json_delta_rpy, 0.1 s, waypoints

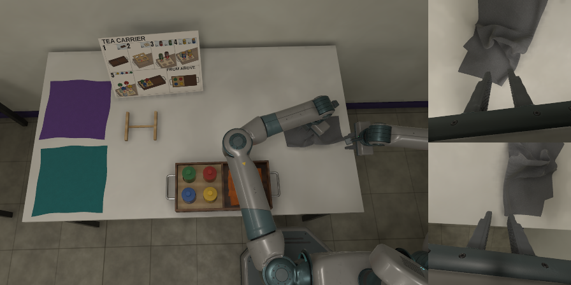R 579 -147 87, 22 1 -98, 98 3 22, 33. L 627 42 92, 0 0 -100, -78 -62 0, 35. Base. Camera 141 436 1417, 32 0 -95, -1 -100 0

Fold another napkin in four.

{"right": {"position": {"x": 16.2, "y": 3.4, "z": -5.4}, "rotation": {"roll": -0.3, "pitch": 5.3, "yaw": 0.4}}, "left": {"position": {"x": -10.1, "y": 16.9, "z": -7.1}, "rotation": {"roll": 0.0, "pitch": 0.1, "yaw": -15.8}}, "base": {"forward": -0.4, "left": -0.6, "turn_left": 0.0}}
